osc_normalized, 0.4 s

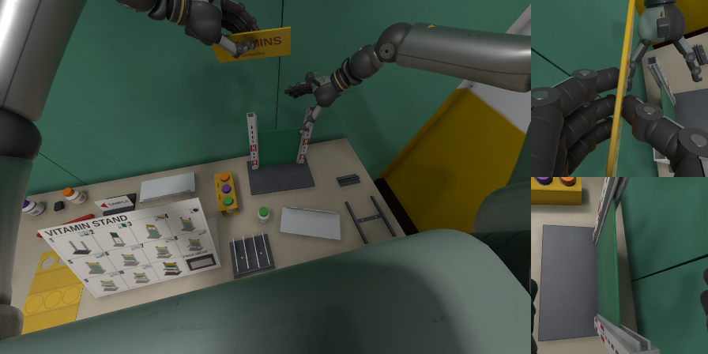R 636 -248 334, 25 61 -75, 96 -5 28, 126, tips 0 -76 145, 23 75 146, 0 74 146, -23 75 146. L 642 -101 561, 20 -83 -53, -87 10 -48, 0, tips 0 8 144, 23 -7 146, 0 -7 146, -23 -6 145. Base. Camera 123 -19 786, 52 -12 -84, -23 -97 0

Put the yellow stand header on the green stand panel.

[-0.111, -0.333, 0.318, 0.342, -0.186, 0.155, -1.00, 0.000, 0.000, 0.000, 0.000, 0.000, 0.000, 0.000, 0.000, 0.000, 0.000, 0.000, 0.000, 0.048, -0.294, -0.468, 0.158, 0.317, 0.154, 1.00, 0.000, 0.000, 0.000, 0.000, 0.000, 0.000, 0.000, 0.000, 0.000, 0.000, 0.000, 0.000, 0.000, 0.000, 0.000]
